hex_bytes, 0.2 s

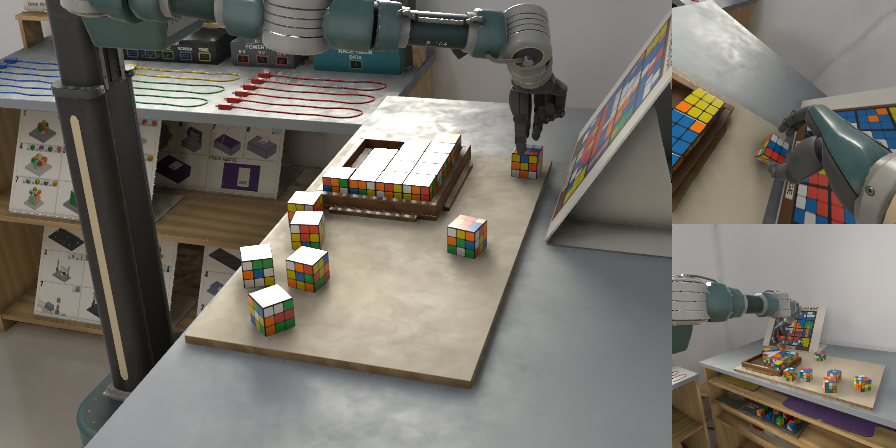R 269 584 1398, -1 100 -1, 40 1 92, 51, tips 15 14 124, 24 80 126, 7 80 126, -10 40 66, -21 39 59. Base. Camera 657, -3 46 89, 100 6 0

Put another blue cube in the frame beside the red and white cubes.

80280089280080080076F800800800800800800800800800800800800800800800800800800
